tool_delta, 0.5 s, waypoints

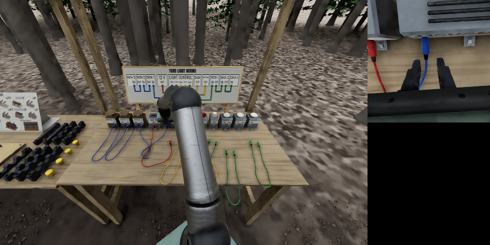R -115 598 705, -1 96 27, 100 0 3, 26. Head -33 39. Camera 665, 0 63 78, 100 0 0

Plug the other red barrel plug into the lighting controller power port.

R395520484507499477500 E499500
